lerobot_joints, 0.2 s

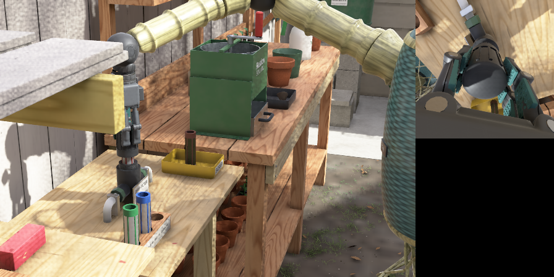R joints 117 30 56 86 -65 -74 -168, 844 -153 191, -1 -1 -100, 55 -84 0, 50. Torso joints 655. Camera 504 1356 731, 8 -94 -34, -100 -8 1
{"j1.pos": 116.7, "j2.pos": 30.2, "j3.pos": 56.2, "j4.pos": 85.8, "j5.pos": -64.5, "j6.pos": -74.4, "j7.pos": -168.2, "grip.pos": 45, "t1.pos": 654.9}

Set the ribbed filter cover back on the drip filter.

{"j1.pos": 115.9, "j2.pos": 30.2, "j3.pos": 55.4, "j4.pos": 86.4, "j5.pos": -65.3, "j6.pos": -72.7, "j7.pos": -167.8, "grip.pos": 36, "t1.pos": 655.1}
